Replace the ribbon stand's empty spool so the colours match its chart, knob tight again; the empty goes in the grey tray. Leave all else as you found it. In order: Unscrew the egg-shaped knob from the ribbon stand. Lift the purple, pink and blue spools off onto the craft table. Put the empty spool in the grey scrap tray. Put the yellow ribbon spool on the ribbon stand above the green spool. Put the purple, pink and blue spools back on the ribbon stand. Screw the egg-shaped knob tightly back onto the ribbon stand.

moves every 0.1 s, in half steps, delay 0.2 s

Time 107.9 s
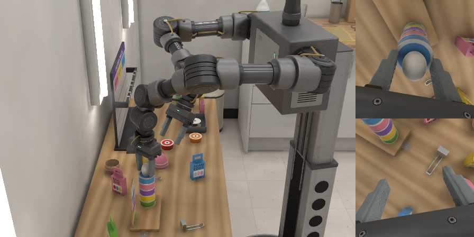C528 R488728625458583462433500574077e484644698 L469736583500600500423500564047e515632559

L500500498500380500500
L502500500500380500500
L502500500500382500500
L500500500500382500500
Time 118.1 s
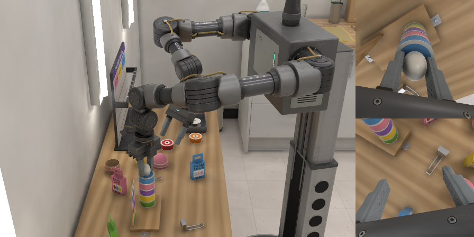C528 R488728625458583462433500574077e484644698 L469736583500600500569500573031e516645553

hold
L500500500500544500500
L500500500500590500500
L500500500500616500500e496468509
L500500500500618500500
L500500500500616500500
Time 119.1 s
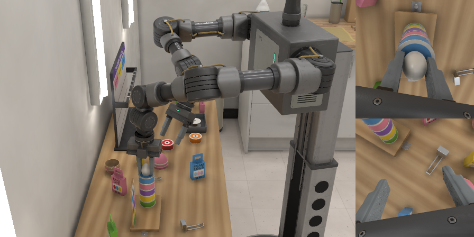C528 R488728625458583462433500574077e484644698 L469736583500600500596500473031e516638555

L498500500500618500500e499500504
L498500500500616500500e500502500
L498500500500616500500e500504500
L498500500500618500500e500504500
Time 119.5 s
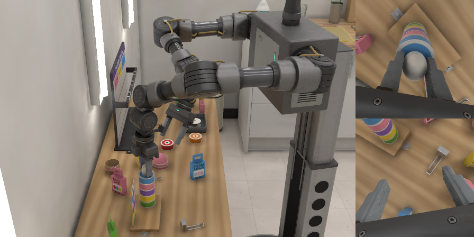C528 R488728625458583462433500574077e484644698 L469736583500600500546500411031e515635557

L498500500500618500500
L498500500500618500500e500496500
L498500500500618500500e500498498
L498500500502616500500e501502494
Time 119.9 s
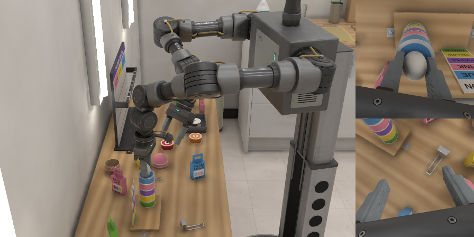C528 R488728625458583462433500574077e484644698 L469736583500600500468500405031e515635557

L498500502502618500500e500502498
L500500502500618500500e500506500
L500500502500618500500e500504500
L500500500500608500500
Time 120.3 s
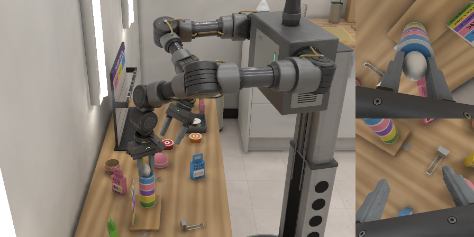C528 R488727625458583462433500574077e484644698 L469736583500600500410500457031e515635556

L500500498500596500500
L498500498500592500500
L500500500500586500500
L500500500500556500500
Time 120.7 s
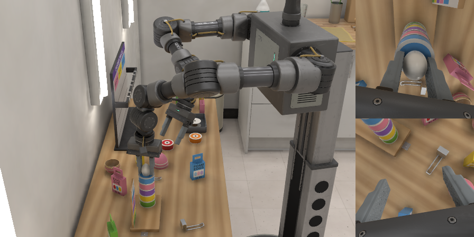C528 R488727625458583462433500574077e484644698 L469736583500600500404500528031e515634557

hold
hold
hold
L500500502500502500536
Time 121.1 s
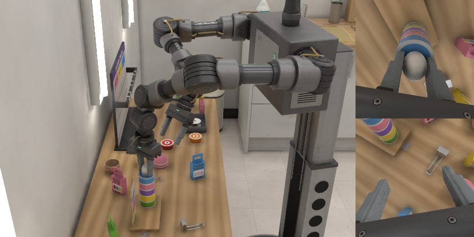C528 R488728625458583462433500574077e484644698 L469736583500600500422500563030e515632559

hold
hold
hold
hold
hold
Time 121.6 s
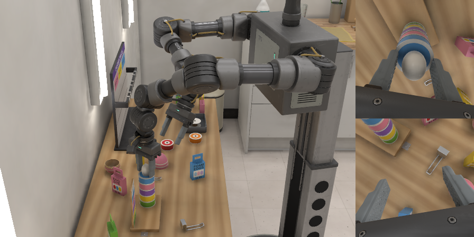C528 R488728625458583462433500574077e484644698 L469736583500600500423500563054e515632559

L502484498
L502458498e507474487
L503434496500498500540
L510420490500494500540
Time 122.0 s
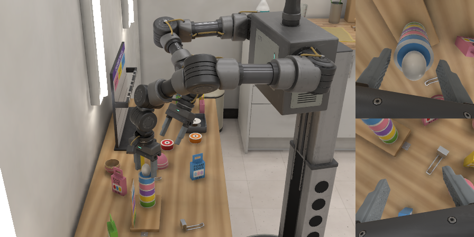C528 R488728625458583462433500574077e484644698 L469736583500600500423500564066e515631559

L525426476500484500540
L540442461500472500500
L549460449500466500500
L552466443500464498500
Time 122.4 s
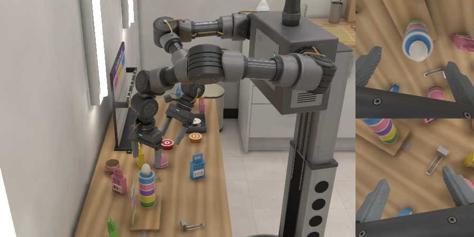C528 R488728625459583462433500574077e484644698 L471722581500600500420500560099e519621554

L551468447500466498500
L546472454500468500500
L535480468500476500500
L518490483
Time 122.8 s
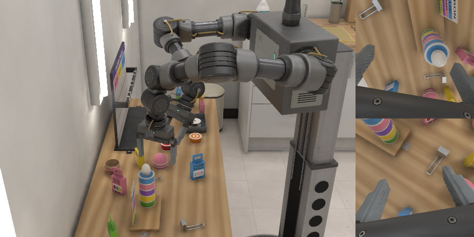C528 R488728625458583462433500574077e484644698 L481714571500600500408500539110e526615540

hold
hold
hold
hold
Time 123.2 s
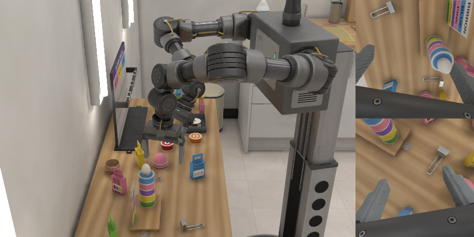C528 R488727625458583462433500574077e484644698 L485711566500600500404500529110e530614534

hold
hold
hold
hold
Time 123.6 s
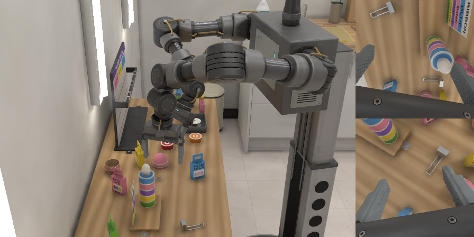C528 R488728625458583462433500574077e484644698 L485712567500600500404500529110e530614534

hold
hold
hold
hold
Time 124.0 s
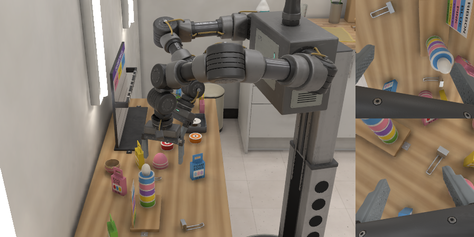C528 R488728625458583462433500574077e484644698 L485712567500600500404500529110e530614534

hold
hold
hold
hold
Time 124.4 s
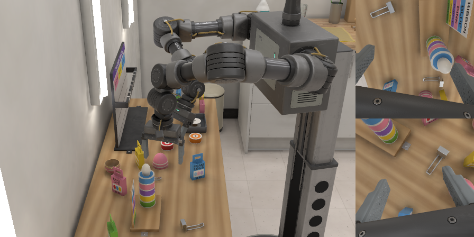C528 R488728625458583462433500574077e484644698 L485712567500600500404500529110e530614534

done
